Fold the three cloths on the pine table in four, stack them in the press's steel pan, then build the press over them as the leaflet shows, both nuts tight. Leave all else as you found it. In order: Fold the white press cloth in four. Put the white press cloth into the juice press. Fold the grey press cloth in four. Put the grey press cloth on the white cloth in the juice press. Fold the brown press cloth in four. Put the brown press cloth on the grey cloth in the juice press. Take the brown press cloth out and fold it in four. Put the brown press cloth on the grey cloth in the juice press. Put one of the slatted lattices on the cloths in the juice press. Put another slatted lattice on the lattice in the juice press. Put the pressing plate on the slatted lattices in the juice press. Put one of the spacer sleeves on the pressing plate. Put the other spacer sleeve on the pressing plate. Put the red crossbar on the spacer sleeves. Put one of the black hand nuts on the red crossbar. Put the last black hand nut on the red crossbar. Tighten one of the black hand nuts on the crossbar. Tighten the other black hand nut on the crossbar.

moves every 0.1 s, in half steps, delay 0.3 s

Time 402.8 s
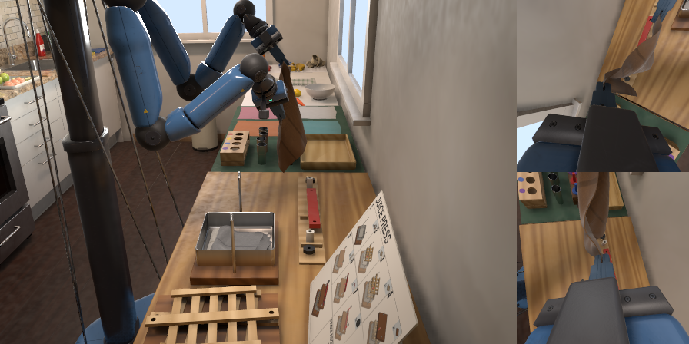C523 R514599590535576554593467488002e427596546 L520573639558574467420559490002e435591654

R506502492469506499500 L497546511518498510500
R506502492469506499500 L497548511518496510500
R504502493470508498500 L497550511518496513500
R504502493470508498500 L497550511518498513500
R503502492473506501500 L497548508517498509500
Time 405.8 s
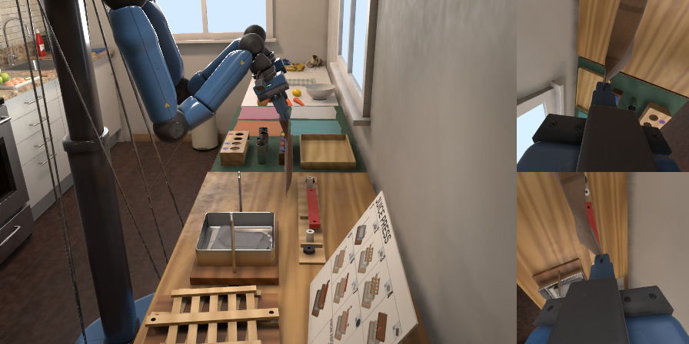C523 R518600585542591499591458497002e436594554 L519600645542591499409542502002e429593650

R499518493501498504500 L499518504501500504500
R497520491501498504500 L496520504500500506500
R496520493499500504500 L496520504500500506500
R496516496 L499516504
R499510499500500503500 L499510504
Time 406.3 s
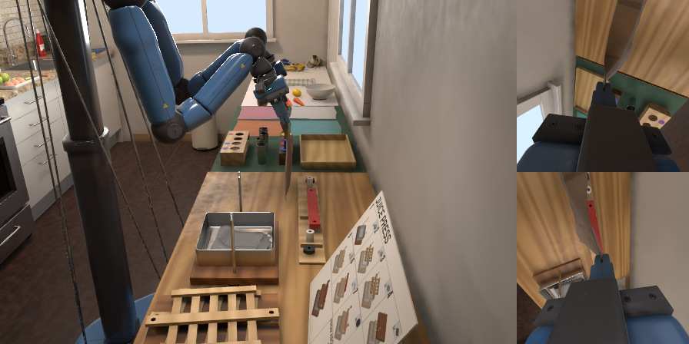C523 R517603584540592499592460498002e435594553 L519604646540592499408540502002e428593650

hold
hold
hold
hold
hold
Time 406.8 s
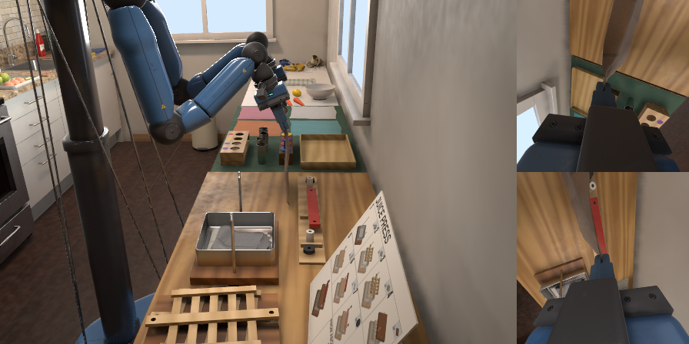C523 R517607583537593499593463498002e434595552 L518607647538593499407538502002e427593650

hold
hold
hold
hold
hold
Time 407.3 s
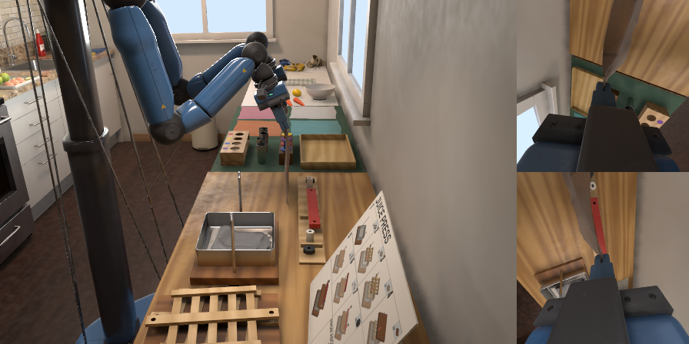C523 R517607583537593499593463498002e434595552 L518607647538593499407538502002e427593650

hold
hold
hold
R497510497 L497510500500502503500
R493520496 L494520503
R490528496500500503500 L489528505500500503500
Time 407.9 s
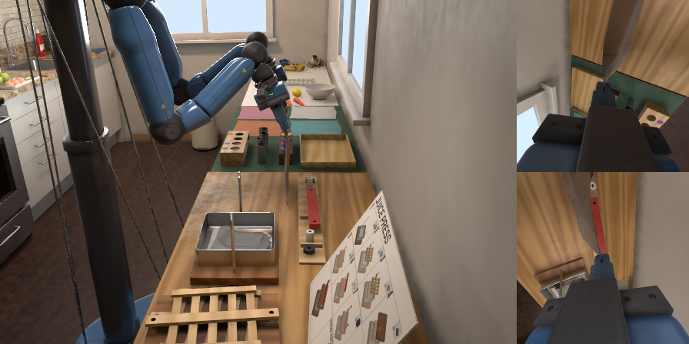C523 R517607583537593499593463498002e434595552 L518607647538593499407538502002e427593650

R485532495 L484532504
R477534497500500503500 L479534504501500504500
R470534501501500504500 L472534502501500504500
R467532501500500506500 L467532501500500506500
R463532499 L465532501500500506500
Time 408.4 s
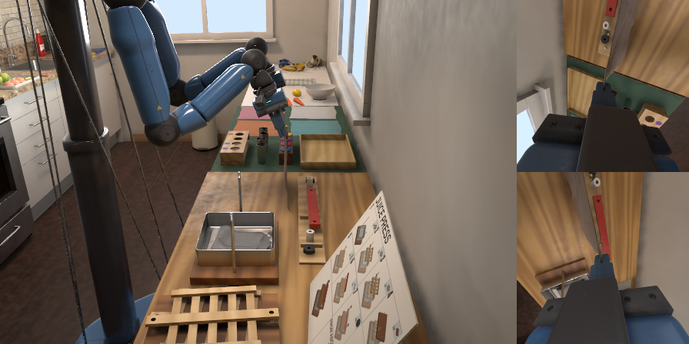C523 R514614582536593499593464498002e429595549 L516614647536593499407536503002e422594651

R462530501500500503500 L463530502501500504500
R462528501500500506500 L462528501501500504500
R462526501500500506500 L462528501500500506500
R462526501501500504500 L460528502500500506500
R462528501500500506500 L462528501500500506500
